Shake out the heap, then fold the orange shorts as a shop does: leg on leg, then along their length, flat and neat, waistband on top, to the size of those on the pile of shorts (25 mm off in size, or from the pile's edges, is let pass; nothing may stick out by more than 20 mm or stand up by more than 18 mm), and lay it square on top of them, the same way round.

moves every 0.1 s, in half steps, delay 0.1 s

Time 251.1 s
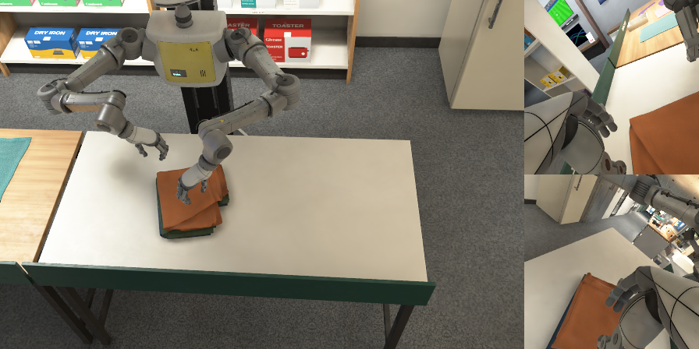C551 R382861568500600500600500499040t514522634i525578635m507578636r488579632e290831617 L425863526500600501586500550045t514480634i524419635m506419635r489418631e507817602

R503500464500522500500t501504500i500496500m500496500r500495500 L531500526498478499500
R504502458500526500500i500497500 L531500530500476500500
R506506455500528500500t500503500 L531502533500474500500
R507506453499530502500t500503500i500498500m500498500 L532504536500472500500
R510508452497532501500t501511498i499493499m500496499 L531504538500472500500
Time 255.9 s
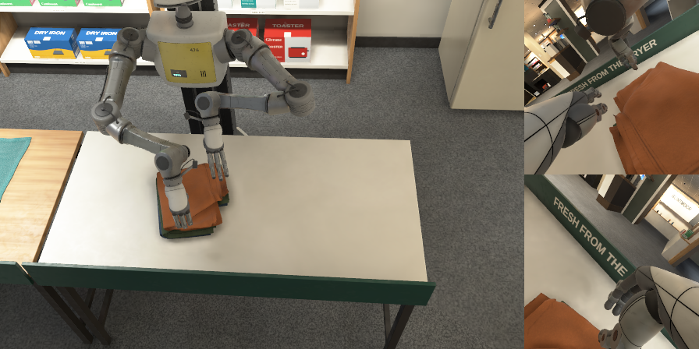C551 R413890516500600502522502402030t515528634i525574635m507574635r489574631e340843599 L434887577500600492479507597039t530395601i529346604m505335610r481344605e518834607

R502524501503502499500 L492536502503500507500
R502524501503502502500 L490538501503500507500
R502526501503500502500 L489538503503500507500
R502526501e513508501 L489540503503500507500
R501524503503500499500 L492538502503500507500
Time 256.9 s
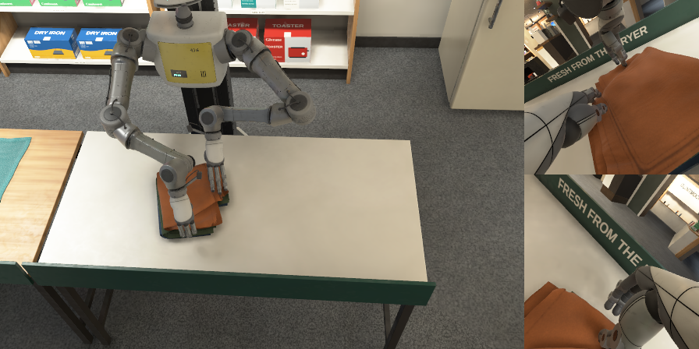C551 R415902515499600507521507403030t515528634i525574635m507574635r489574631e345847600 L431904577490599498478500598039t530396601i529345604m505335610r481344605e519846609

hold
hold
hold
L499500502
R498500503
R498502503 L497504501
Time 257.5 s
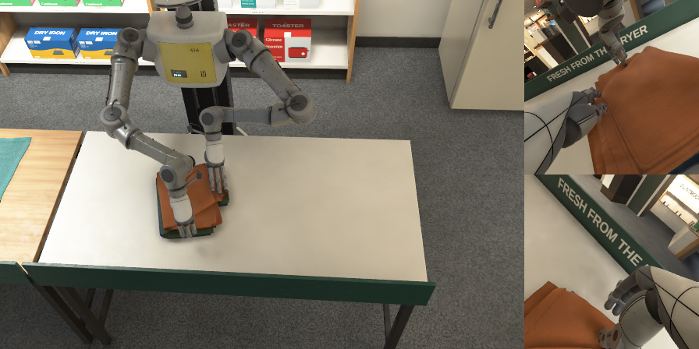C551 R415902515499600507521507403030t515528634i525574635m507574635r489574631e345848600 L431905578490599498478500598039t530396601i529345604m505335610r481344605e519847609

R498504503 L497506501
R499506502 L498508503
R499508502 L498510503
R499510502 L499510502
R498510503 L499510502
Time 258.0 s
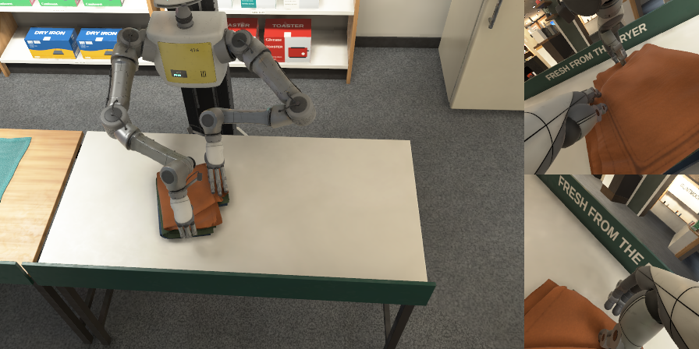C551 R415904515499600507521507403030t515528634i525574635m507574635r489574631e345848600 L431907578490599498478500598039t530396601i529345604m505335610r481344605e518848609

R500510504 L499510502
R500512504 L499510502
R499498502 L499496502
Rt500499501
hold
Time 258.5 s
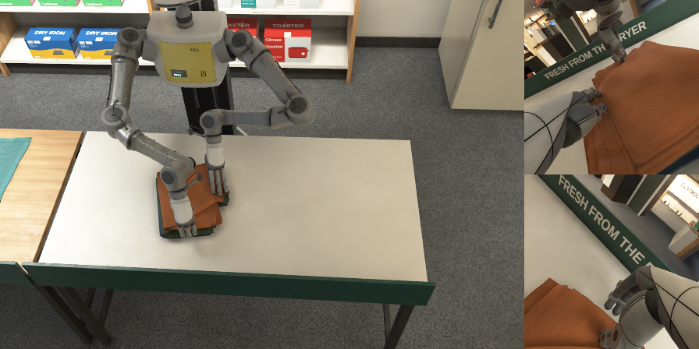C551 R415904515499600507521508403030t515527634i525574635m507574635r489574631e346849600 L431908578490599498478500598039t530396601i529345604m505334610r481344605e518850609

hold
hold
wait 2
L497500501
L497502501
L499502502
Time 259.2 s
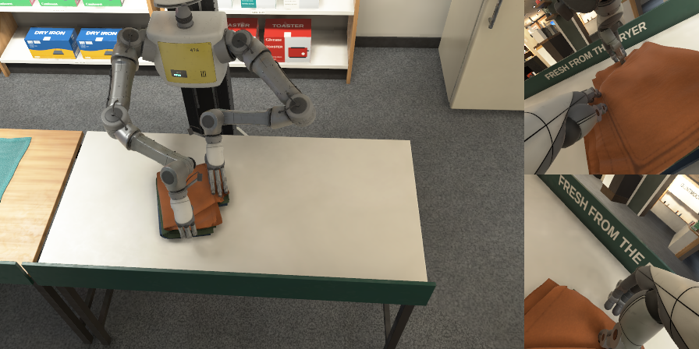C551 R415904515499600507521507403030t515528634i525574635m507574635r489574631e346849600 L431908578490599498478500598039t530396601i529345604m505334610r481344605e518850609

L499502502
L499502502
L499504502
hold
L499502502
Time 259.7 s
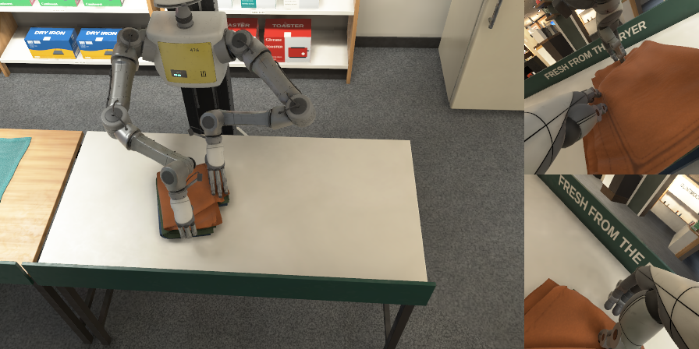C551 R415904515499600507521507403030t515528634i525574635m507574635r489574631e346849600 L431909578490599497478500598039t530396601i529345604m505334610r481344605e518851609

L497504501
hold
L498502503
hold
hold
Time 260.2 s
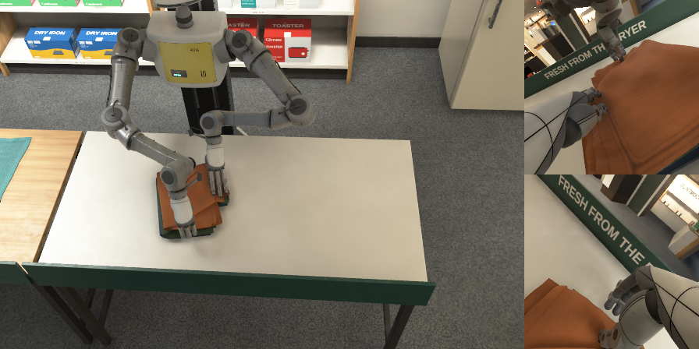C551 R415904515499600507521507403030t515528634i525574635m507574635r489574631e346849600 L431910578490599497478501598040t530395601i529345604m505334609r481344605e518851609

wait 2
R498502503 L499502502m500502502
hold
L499500502
Li499500501
Rt500499499 L497500501m499502503
hold
Lm499503503
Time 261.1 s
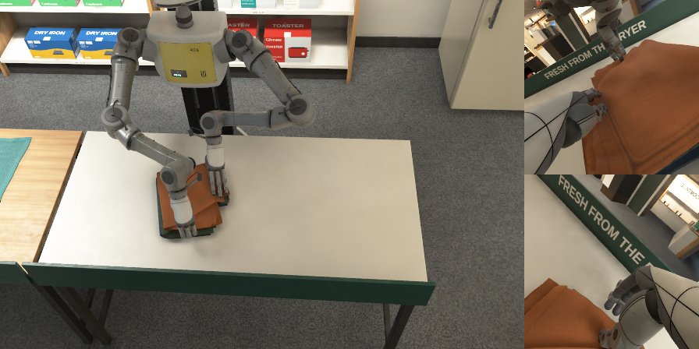C551 R415904515499600507521507403030t515528634i525574635m507574635r489574631e346849600 L431910578490599497478501598040t530395601i529345604m505333609r481344605e518851609

L499502502
Rt500500501
R500502504
Rt500498501m500499500r500499500 Lm500503504
Rt500501500i500496500m500496500r500495500
R499502502t501504500m500495500r500495500
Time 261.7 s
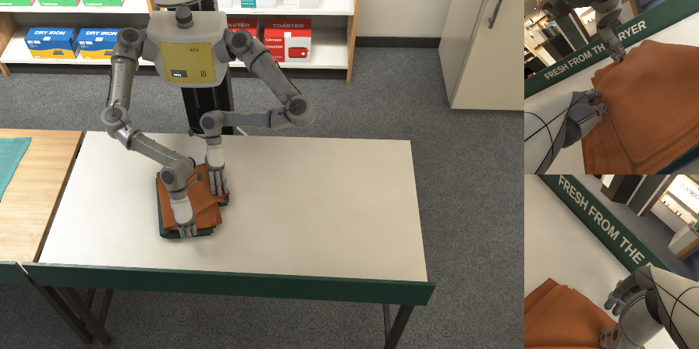C551 R415904515499600507521507403029t515528634i525574635m507573635r489573631e346849600 L431910577490599497478501598040t530395601i529345605m504334609r481344605e518852609

Ri500495500m500495500r500495500
Ri500495500m500500499r500494500
Rt501505500i500495500r500495500 L499504502i501500500
Rt501505500i500495500r500494500
Rt501506500i500495500r500494500 L499502502m500504504
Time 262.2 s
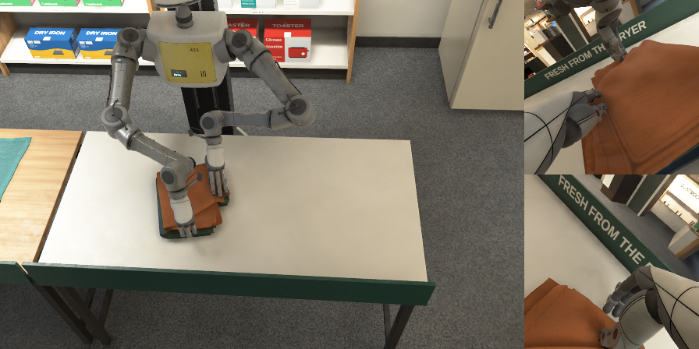C551 R415904516499600507521507403023t515530635i525565635m507571635r489564632e346849600 L431911577490599496478502598040t530395601i529345605m505334610r481344605e518852609

Rt501507500i500495500r500494500
Rt500502500i500495500m500501501r500494500
R499502502i500495500r500494500
Ri500494500r500494500
Ri500494500r500495499
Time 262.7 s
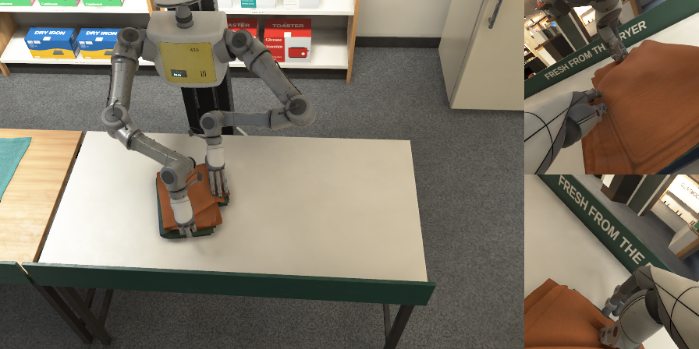C551 R415904515499600507521508403020t515530635i525559636m507573636r489556632e346849600 L431911577490599496478501598040t530395601i529345605m505334609r481344605e518852609

Ri500494499 L498502503i499500500
Rt501508498i499497498m500498499r500504500 Lm499504505
Rt503526492i497488495m500493498r500505500
Rt505542482i495481490m499488495
Rt507547476i494476487m499487495
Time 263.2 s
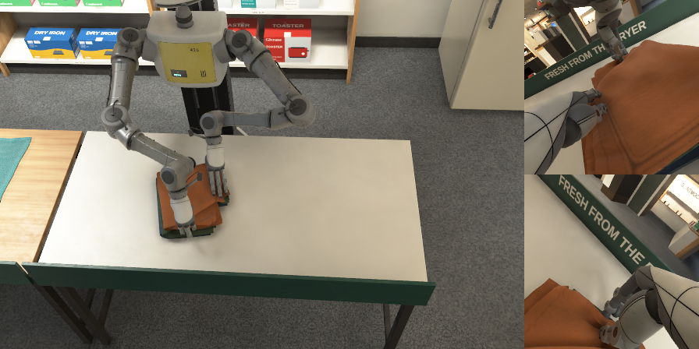C551 R415904516499600507521507403004t517539633i524552635m506566634r488557631e346849600 L431910577490599496478502598040t530395601i529345604m505334610r481344605e518852609

Rt505541478
R499502502t505540478i494476487r500499500
Rt505540478m500495499r500498500
R499502502t505540478i493474487r500497500
Rt506541477i493474486m500494498r500497500
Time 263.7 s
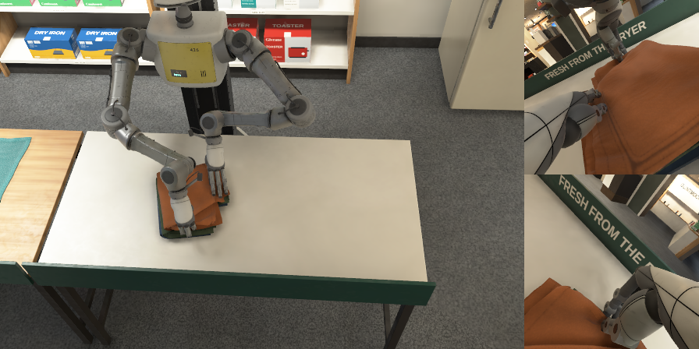C551 R415904516499600507521507403000t517541633i525553635m506560632r488556631e346849600 L431910577490599496478502598040t530395601i529345604m504334610r481344605e518852609

R499504502t506541477i492473485m500493497r500497500 Li500501501
Rt506542476 Lm500505505
R499502502t506542476 Li501501500
Rt506542477r500499500
Rt506542477
R499504502t506542476
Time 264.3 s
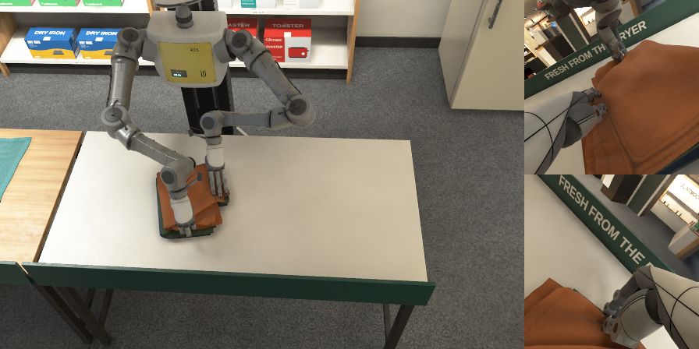C551 R415904516499600507521507403000t517542633i526553635m506560632r488553632e346849600 L431910577490599496478502598039t530395601i529346604m505334610r481344605e518852609

Rt506542476m500493497r500499500 Li500500501
Rt506542476
Rt506542476 Li500500501
Rt506542476
R499498502t506542476
R497498501t506542476
R497498501t506542476
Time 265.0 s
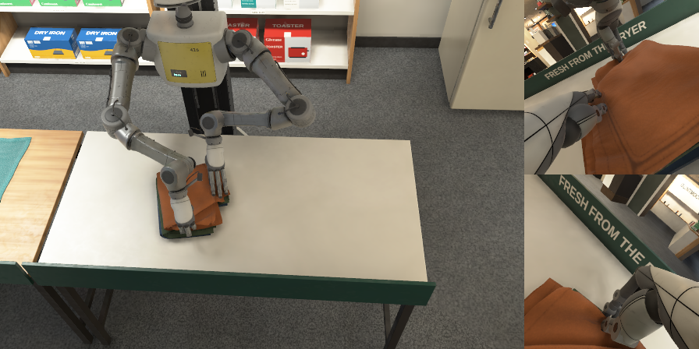C551 R415904516499600507521507403000t517542633i526553636m506560633r488553632e346849600 L431911577490599496478502598039t530395601i529345605m505334610r481344605e518852609

R496496500t506542476i491473485 Li499500500
R496494500499498502500t506542476
R494494499t506542476
R492496498t506542476m500492497r500499499
R489498495t506542476
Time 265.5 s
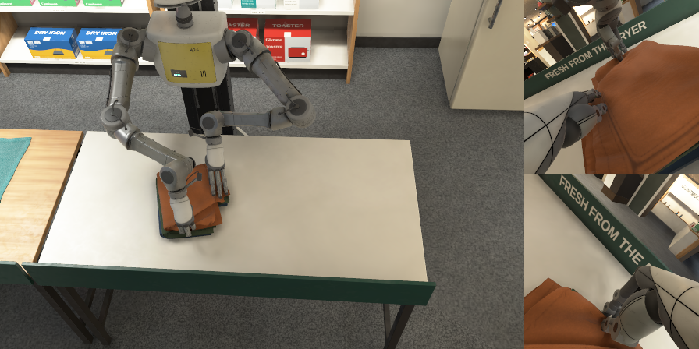C551 R414904515498600507522507403000t517542633i526554636m506560633r488552632e346849600 L431911577490599496478502598039t530395601i529345605m505334610r481344605e518852609

R489498495t506542476
R489498495t506542476 Li500500499
R489498495t506542476
Rt506542476
R496498500t506542476
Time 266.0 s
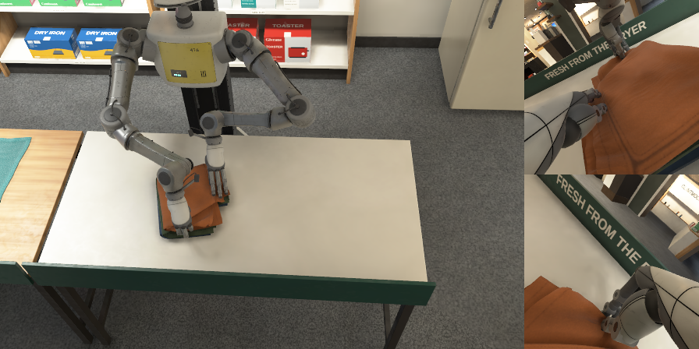C551 R412903514498600507522507403000t517542633i526554636m506560633r488552631e345849600 L431911577490599496478502598039t530395601i529345604m505334610r481344605e518852609

Rt506542476 Li500500501
Rt506542476
Rt506542476
R500498504501500498500t506542476
R500496504504500500500t506542476
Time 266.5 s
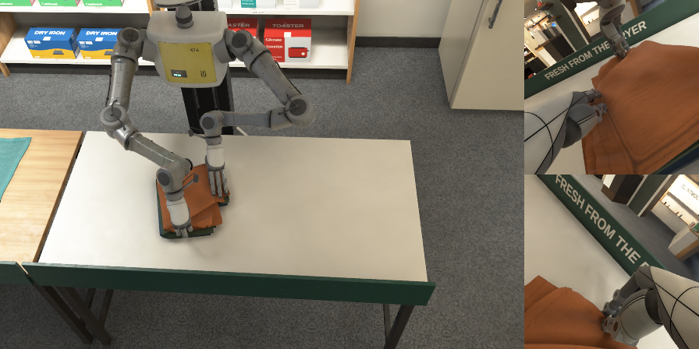C551 R412903513498600507522507403000t517542633i526554636m506560633r488552631e345848600 L431911577490599496478502598039t530395601i529345604m505334610r481344605e518852609

R501494505506502501500t506542476
R503494507509502501500t506542476 Lm500504505
R504496509511500502500t506542476
R504496512511500502500t506542476
R503496514511500502500t506542476
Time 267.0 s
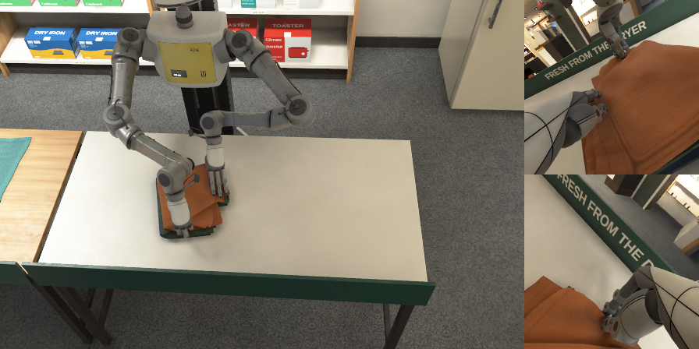C551 R413903515497599515521516404000t517543633i526554636m506560633r488552631e349847599 L431910577490599496478502598039t530395601i529345605m505334610r481344605e518852609

R502500515511500502500t506542476
R504500516511500502500t506542476
R502502515508500502500t506542476
R501500510t506542476
R499500506502500501500t506542476m500491496
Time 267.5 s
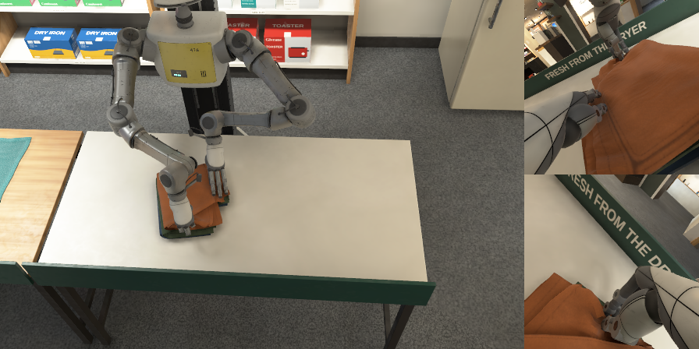C551 R414903518495597523521523405000t517543633i526555636m506560633r488552631e352846599 L431910577490599496478502598039t530395601i529345605m505334610r481344605e518852609

R498498503t506542476
Rt506542476
Rt506542476
Rt506542476
Rt506542476
R498500503t506542475 Lm500504504
Rt506542475
R498502503t506542475
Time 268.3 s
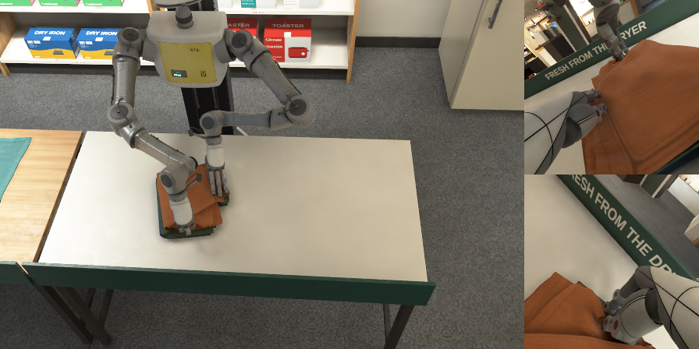C551 R414903518495597523521524405000t517544634i526555636m506560634r488552631e352846599 L431910577490599496478502598039t530395601i529345605m505334610r481344605e518852609

Rt506542475
Rt506542475
R498500503t506542475
Rt506542475
Rt506542475
R498500503t506542475
Rt506542475
Rt506542475
Rt506542475 Li501501500
Rt506542475
R496500502t506542475
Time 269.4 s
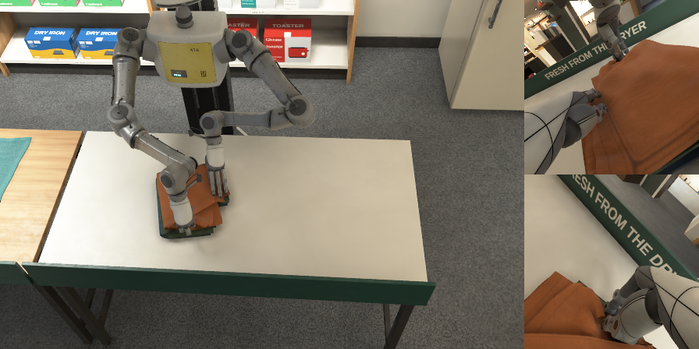C551 R414904518495597523521524405000t517544634i526555636m506560634r488552631e352846599 L431911577490599496478502598039t530395601i529346605m505334610r481344605e518852609

R496502500t506542475
R492502498t506542475 Li500499500
R489500498t506542475
R488500497t506542475
R488502497t506542475
